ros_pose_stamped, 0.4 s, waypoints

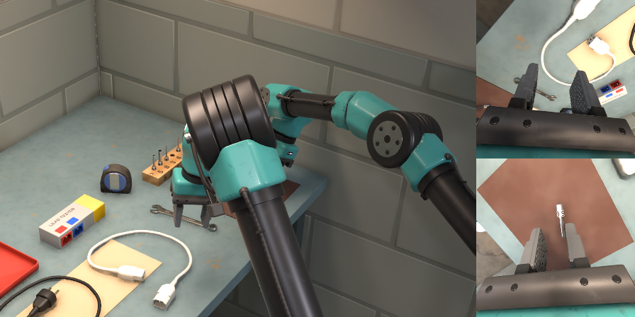R 821 -99 52, -4 42 -91, 99 12 1, 28. L 625 174 145, 4 14 -99, 26 95 14, 45. Camera -441 638 1047, 74 -39 -55, -44 -90 4
right_pose: {position: {x: 0.8214, y: -0.0994, z: 0.0519}, orientation: {x: -0.648, y: -0.730, z: -0.147, w: 0.158}}
right_gripper: {position: 0.0278}
left_pose: {position: {x: 0.6255, y: 0.1737, z: 0.1451}, orientation: {x: 0.134, y: 0.988, z: 0.070, w: 0.011}}
left_gripper: {position: 0.0454}

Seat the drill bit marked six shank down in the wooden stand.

right_pose: {position: {x: 0.8213, y: -0.0999, z: 0.0525}, orientation: {x: -0.650, y: -0.729, z: -0.146, w: 0.157}}
left_pose: {position: {x: 0.5906, y: 0.1885, z: 0.1524}, orientation: {x: 0.002, y: 1.000, z: 0.002, w: 0.000}}
